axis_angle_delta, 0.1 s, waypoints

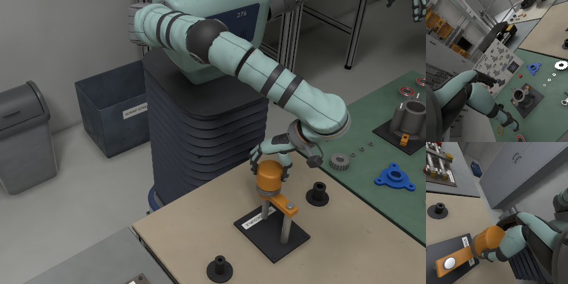R 555 -176 182, 0 0 -100, -81 -58 0, 50, tips 15 9 105, 19 71 105, 3 72 105. L 372 389 351, 0 0 -100, -100 0 0, 81, tips 13 10 103, 18 -89 104, 3 -90 105. Base. Camera 1123 -683 925, -64 40 -66, 53 85 1

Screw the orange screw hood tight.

right position: -0.1 -0.1 0.0; rotation: 0.00 0.00 -1.00 14.1; gripper: 3.6; thumb: 0.0 3.0 -0.7; index: -0.2 -2.0 -0.3; middle: 0.1 -1.3 -0.2
left position: -0.1 0.1 0.0
base: 0.0 0.0 0.0
